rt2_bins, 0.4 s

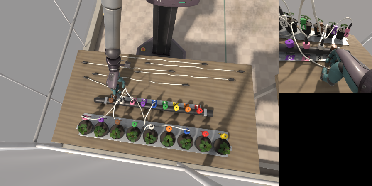R 579 -192 25, 15 35 -93, 92 -38 0, 10, tips 17 29 106, 18 65 108, 6 43 74, -10 41 66, -21 39 59. Base. Camera 865 16 909, -30 -11 -95, -15 99 -7

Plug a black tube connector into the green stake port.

0 130 129 114 128 128 128 229 128 128 128 128 128 128 128 128 128 128 128 128 128 128 128 128 128 128
